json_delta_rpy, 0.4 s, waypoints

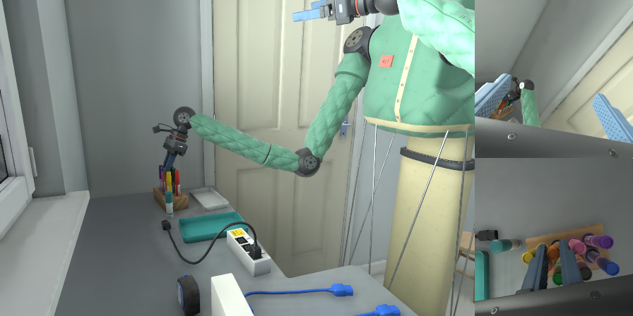R 906 -315 148, 40 5 -91, 13 -99 0, 16. L 579 78 659, 52 -85 -7, -78 -51 36, 110. Camera 1083 837 503, -36 -89 -26, -93 38 0

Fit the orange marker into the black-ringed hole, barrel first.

{"right": {"position": {"x": -0.5, "y": 0.7, "z": -8.0}, "rotation": {"roll": 0.1, "pitch": -0.1, "yaw": 0.0}, "grip": 0.28}, "left": {"position": {"x": 0.1, "y": 0.0, "z": -0.1}, "rotation": {"roll": 0.1, "pitch": -0.1, "yaw": 0.0}}}
